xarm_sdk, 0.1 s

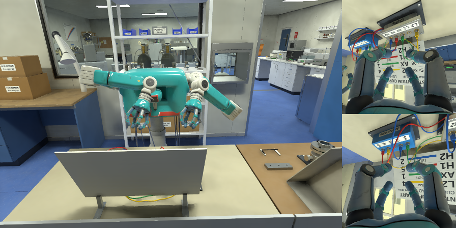R 485 -71 232, 58 -32 -75, 79 44 43, 40, tips 0 -27 124, 27 0 123, 0 26 123, -27 0 123. L 474 177 221, 58 -33 -74, -11 87 -48, 40, tips 0 27 123, 27 0 123, 0 -27 123, -26 0 123. Base. Camera 1263 80 582, -93 2 -36, 3 100 -2
right.set_servo_cartesian([485.1, -71.3, 231.7, 150.1, 30.7, 102.7])
right.set_gripper_position(267)
right.move_thumb(0.0, -26.7, 123.5)
right.move_index(26.5, 0.0, 122.9)
right.move_middle(0.0, 26.4, 122.9)
right.move_ring(-26.8, 0.0, 123.2)
left.set_servo_cartesian([474.2, 177.4, 221.2, -147.1, 28.2, -155.9])
left.set_gripper_position(269)
left.move_thumb(0.0, 26.7, 122.8)
left.move_index(26.6, 0.0, 123.1)
left.move_middle(0.0, -26.7, 123.1)
left.move_ring(-26.5, 0.0, 123.1)
base.move(0.0, 0.0, 0.0)

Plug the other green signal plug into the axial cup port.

right.set_servo_cartesian([479.7, -70.3, 238.3, 150.5, 30.7, 102.8])
right.set_gripper_position(269)
right.move_thumb(0.0, -26.8, 123.5)
right.move_index(27.0, 0.0, 123.6)
right.move_middle(0.0, 26.5, 122.9)
right.move_ring(-26.6, 0.0, 122.6)
left.set_servo_cartesian([467.9, 178.9, 227.8, -147.1, 27.9, -156.0])
left.set_gripper_position(270)
left.move_thumb(0.0, 26.8, 122.8)
left.move_index(26.0, 0.0, 122.9)
left.move_middle(0.0, -26.8, 122.5)
left.move_ring(-26.8, 0.0, 122.8)
